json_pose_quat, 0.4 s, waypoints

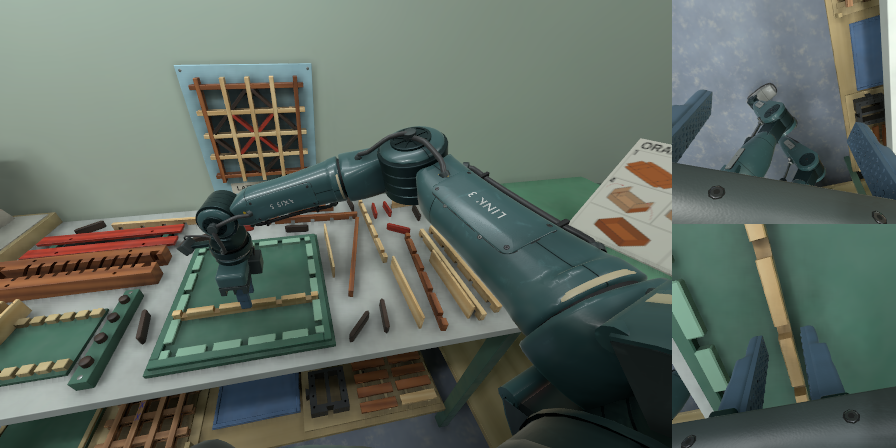R 492 -5 59, 2 1 -100, 96 -26 1, 28. L 309 387 147, 0 0 -100, 72 -69 0, 110. Base. Head -24 36. Camera 109 -36 493, 73 -33 -59, -41 -91 0
{"right": {"position": [0.492, -0.005, 0.059], "rotation": [0.000, -0.795, -0.606, -0.011], "gripper": 0.028}, "left": {"position": [0.309, 0.387, 0.147], "rotation": [0.001, -0.919, -0.394, -0.002], "gripper": 0.110}, "base": [0.000, 0.000, 0.000], "head": [-0.427, 0.634]}

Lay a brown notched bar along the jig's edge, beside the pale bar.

{"right": {"position": [0.469, -0.109, 0.074], "rotation": [0.003, -0.908, -0.419, -0.009]}, "left": {"position": [0.308, 0.387, 0.147]}}
